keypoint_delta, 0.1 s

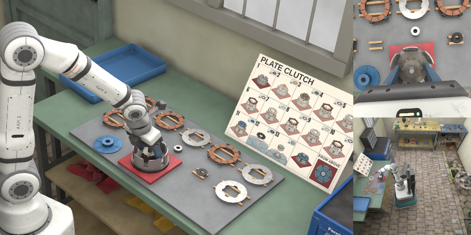R -31 1113 1352, 22 95 24, 74 0 -68, 65. Base. Camera 1176, 3 59 81, 100 -5 0

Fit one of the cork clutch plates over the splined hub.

R500485500499500499499500499 B500500500
